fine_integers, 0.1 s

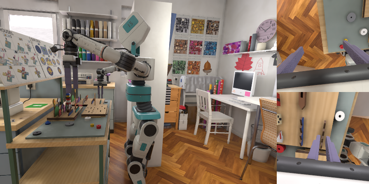R 369 -305 89, 0 0 -100, -100 3 0, 18. L 456 420 289, 0 0 -100, 0 -100 0, 128. Base. Camera 253 1244 416, -17 -97 -17, -99 17 4
36931,-30525,8936,-21907,22485,-23,1757,45626,41966,28886,31415,11,-3,12800,0,0,0

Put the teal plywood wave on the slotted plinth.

36932,-30426,7836,-21907,22484,-23,1757,45615,41976,28880,31413,9,-3,12800,-1,1,1
